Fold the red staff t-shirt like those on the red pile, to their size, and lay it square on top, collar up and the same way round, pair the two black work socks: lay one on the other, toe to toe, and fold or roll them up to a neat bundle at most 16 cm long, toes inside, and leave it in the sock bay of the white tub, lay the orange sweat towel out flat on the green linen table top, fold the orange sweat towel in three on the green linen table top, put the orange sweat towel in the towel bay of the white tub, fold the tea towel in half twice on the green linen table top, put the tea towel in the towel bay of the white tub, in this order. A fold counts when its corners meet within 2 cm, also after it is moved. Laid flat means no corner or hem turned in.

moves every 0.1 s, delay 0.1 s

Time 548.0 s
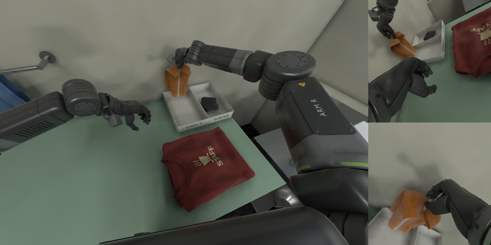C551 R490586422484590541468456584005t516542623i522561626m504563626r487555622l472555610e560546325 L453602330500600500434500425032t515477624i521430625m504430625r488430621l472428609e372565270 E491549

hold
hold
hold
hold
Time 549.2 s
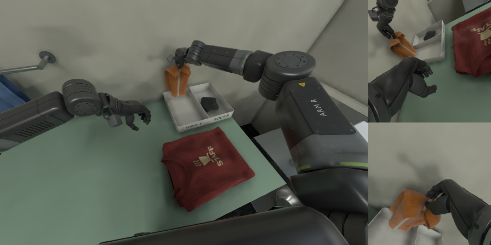C551 R490586422484590541468456584005t516542623i522561626m504563626r487555622l472555610e560546325 L453602330500600500434500425032t515477624i521430625m504430625r488430621l472428609e372565270 E491549

R502511498501500501500
R503514495502500501500
R507514486502500501500
R510510477502500501500
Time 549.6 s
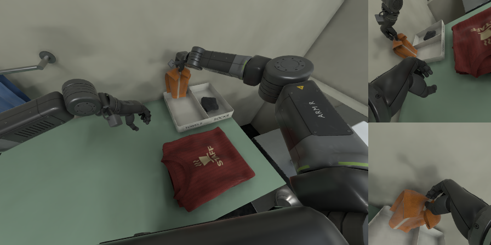C551 R490591421484589542468454583005t516542623i522561626m504563626r487555622l472555610e562548325 L453602330500600500434500425032t515477624i521430625m504430625r488430621l472428609e372565270 E491549

R512508471
R511507470
R511507472e525503493
R510508473e522502493
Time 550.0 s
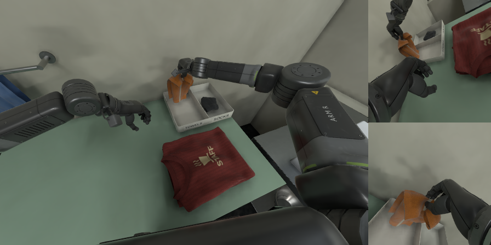C551 R494595411483588544468453582005t516542623i522561626m504563627r487555622l472555610e572551323 L453602330500600500434500425032t515477624i521430625m504430625r488430621l472428609e372565270 E491549

R509510474
R508512475
R507514477
R506514481499500500500
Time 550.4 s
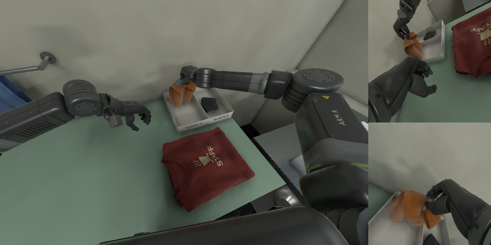C551 R497600401483588544468453582005t516542623i522561626m504563627r487555622l472555610e580554321 L453603330500600500434500425032t515477624i521430625m504430625r488430621l472428609e372565270 E491549

R504511486
R503507491499500499500
hold
R501501498
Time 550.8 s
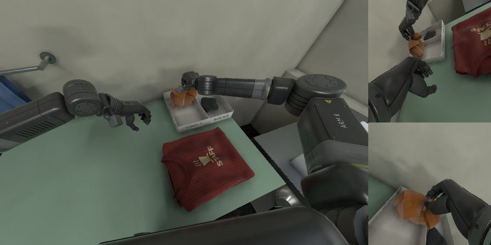C551 R499604396484589543468454583005t516542623i522561626m504563627r487555622l472555610e584557319 L453603330500600500434500425032t515477624i521430625m504430625r488430621l472428609e372565270 E491549

hold
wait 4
R501500497500500500500
R502502494499500500500
R504506489497500499500
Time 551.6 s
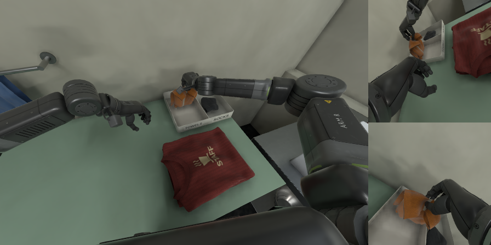C551 R499604396484589542468455583005t516542623i522561626m504563627r487555622l472555610e584557319 L453603330500600500434500425032t515477624i521430625m504430625r488430621l472428609e372565270 E491549

R505509485495500498500e505496498
R506512482494500498500e505496498
R506513481494500498500e505497498
R507516482493500497500
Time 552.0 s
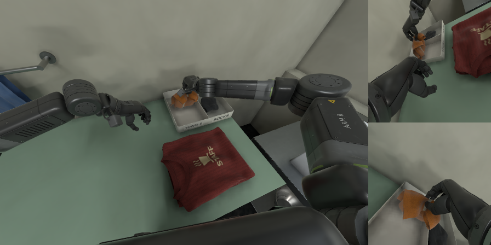C551 R500608391486592537467460585006t516541623i522561626m504563626r487555622l472555610e585556318 L453603330500600500434500425032t515477624i521430625m504430625r488430621l472428609e372565270 E491549

R506517483493500497500
R505519484492500497500
R504519485491500497500
R504519487491500497500
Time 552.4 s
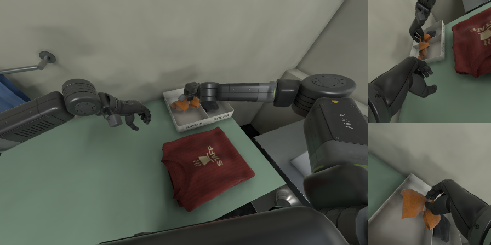C551 R503615384489595528466470589006t516541623i522561626m504562626r487555622l472555610e587556318 L453602330500600500434500425032t515477624i521430625m504430625r488430621l472428609e372565270 E491549

R503517489492500497500t503526487
R502514492494500497500
R501509495496500498500
R501504497
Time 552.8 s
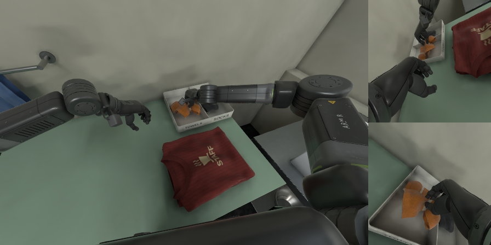C551 R504622380493598518465480592006t516541623i522561626m504562626r488555622l472555610e586557318 L453602330500600500434500425032t515477624i521430625m504430625r488430621l472428609e372565270 E491549

hold
Rr500499500
hold
hold
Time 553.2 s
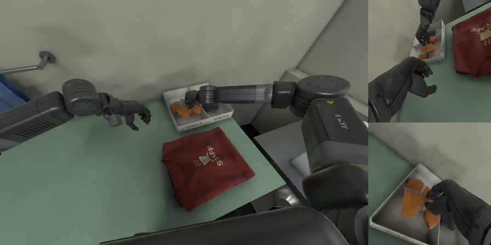C551 R504623379494598517465482592006t516541624i522560626m504562626r487554622l472555610e586557318 L453602330500600500434500425032t515477624i521430625m504430625r488430621l472428609e372565270 E491549

hold
R502499496499500500500
R503499493e502496499
R505501487499500499500
R507502483498500499500
R509504479497500499500
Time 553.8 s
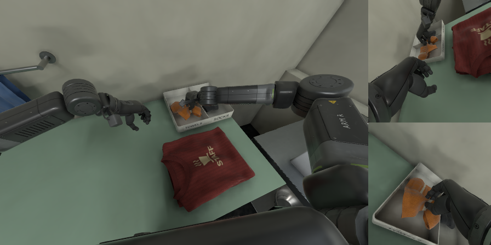C551 R505623377494599516465483592006t516540624i522560626m504562626r487554622l472555610e587556318 L453602330500600500434500425032t515477624i521430625m504430625r488430621l472428609e372565270 E491549

R510504479497500499500
R509506479497500499500
R509507481497500499500
R507506485
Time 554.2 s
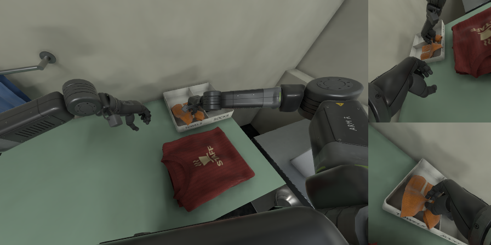C551 R508626369495599512464487592006t516540624i522560626m504562626r487554622l472555610e591557316 L453602330500600500434500425032t515477624i521430625m504430625r488430621l472428609e372565270 E491549

R505504490
R502501495499500499500
hold
hold
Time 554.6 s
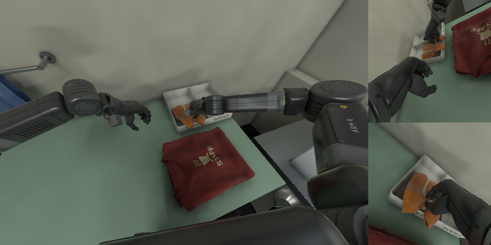C551 R511628365496599510464489593006t516540624i522560626m504562626r487554622l472555610e593558314 L453602330500600500434500425032t515477624i521430625m504430625r488430621l472428609e372565270 E491549

hold
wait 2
R499500501
R498501503e497498502
R496503508e493499504
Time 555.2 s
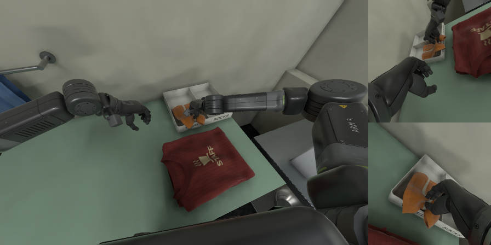C551 R510628365497599510464490593006t516540624i522560626m504562626r487554622l472555610e593558314 L453602330500600500434500425032t515477624i521430625m504430625r488430621l472428609e372565270 E491549

R495505512e491502505
R493508515e489504506
R492510516e486505507
R492510517e485506507
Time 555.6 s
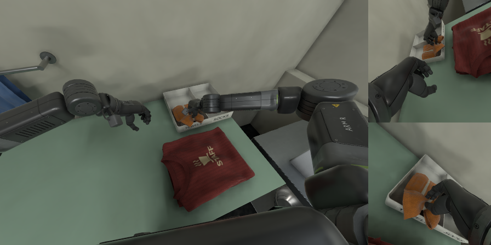C551 R508630370497599510464490593006t516540624i522560626m504562626r487554622l472555610e589558316 L453603330500600500434500425032t515477624i521430625m504430625r488430621l472428609e372565270 E491549

R493512517499500500500e485505507
R493512516498500500500
R494512516498500499500
R493511517498500499500
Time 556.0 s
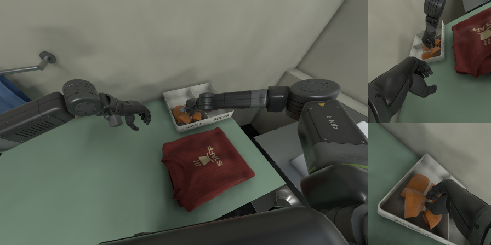C551 R505635376497600508464491593006t516540624i522560626m504562626r487554622l472555610e584560319 L453603330500600500434500425032t515477624i521430625m504430625r488430621l472428609e372565270 E491549

R493510517498500499500
R493509517498500499500
R494509516498500499500
R496509512
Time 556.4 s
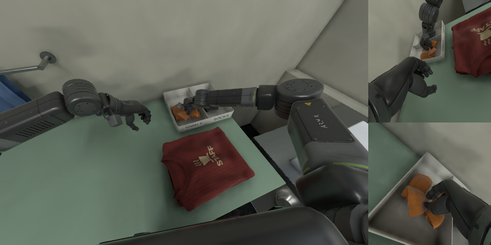C551 R503638383498600505464494593006t516540624i522560626m504562626r487554622l472555610e577562322 L453602330500600500434500425032t515477624i521430625m504430625r488430621l472428609e372565270 E491549

R498509508
R500508503
hold
hold
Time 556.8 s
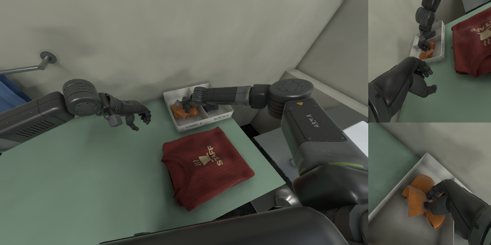C551 R501639387498600504464495593005t516540623i522560626m504562626r487554622l472555610e573562323 L453602330500600500434500425032t515477624i521430625m504430625r488430621l472428609e372565271 E491549

R502505498499500499500
R503503496
R505500492498500499500
R507497488497500499500
R508497484497500499500e509491498
